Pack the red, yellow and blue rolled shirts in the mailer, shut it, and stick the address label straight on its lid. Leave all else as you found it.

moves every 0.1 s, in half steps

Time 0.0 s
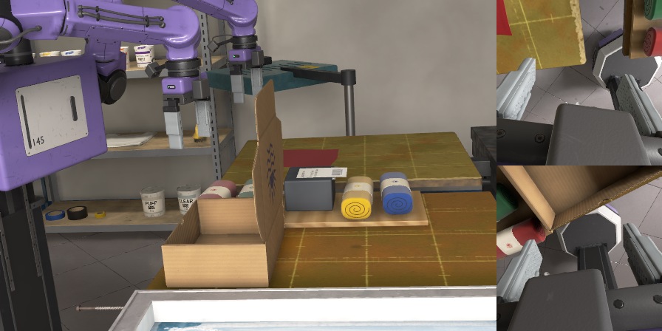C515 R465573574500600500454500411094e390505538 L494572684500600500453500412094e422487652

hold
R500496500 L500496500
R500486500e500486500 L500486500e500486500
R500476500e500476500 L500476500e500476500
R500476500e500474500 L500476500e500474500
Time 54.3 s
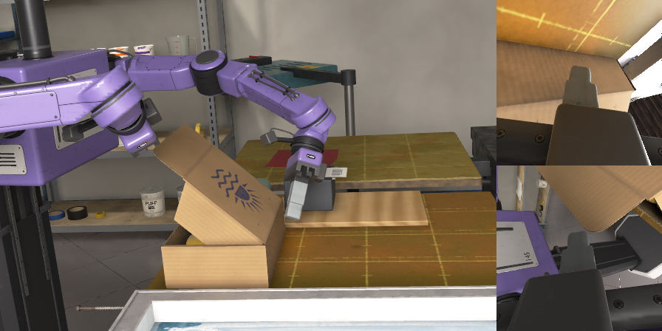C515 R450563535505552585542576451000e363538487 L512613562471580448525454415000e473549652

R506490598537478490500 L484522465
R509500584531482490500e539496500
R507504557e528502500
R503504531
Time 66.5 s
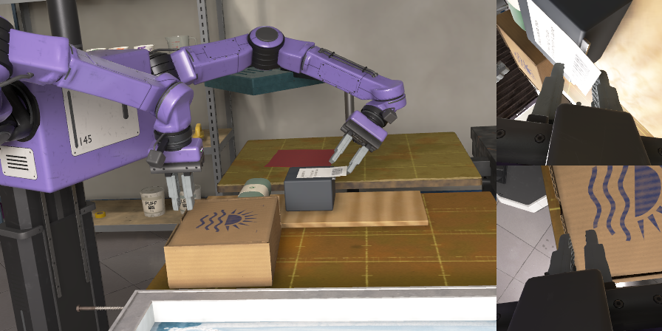C515 R460600554501599517599500490016e400514494 L544607626437565457576564487034e507539680

L497472499
hold
hold
L500498500
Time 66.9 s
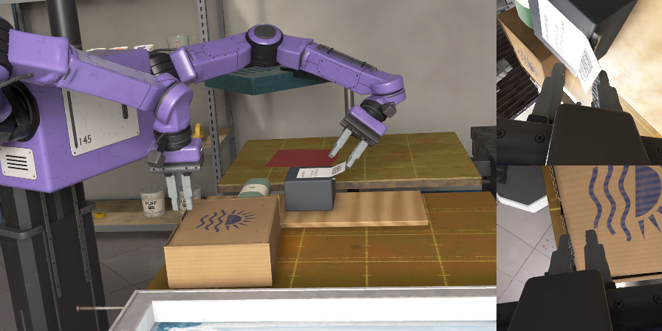C515 R460600554501599517599500490016e400514494 L544603626437565457576564487034e506538681

hold
L500500500500500500466
hold
L500500500
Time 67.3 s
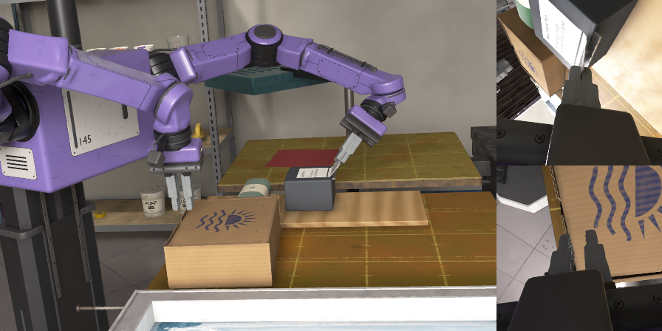C515 R460600554501598517599500490016e400514494 L544603626437565457576564487000e506538681

hold
L500494500
L500484500
L498472501
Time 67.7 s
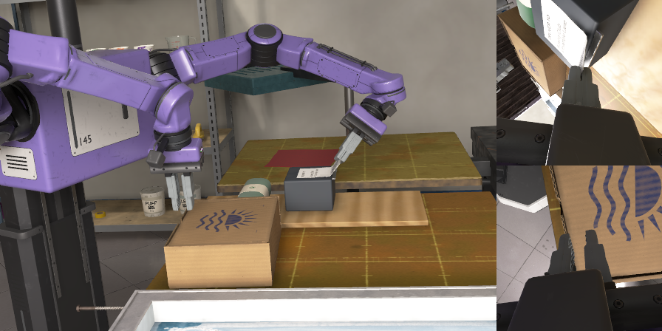C515 R460600554501598517599500490016e400514494 L544603626437565457575564487000e506538681

L494466500
L492458501
L487452501e486488525
L484444502
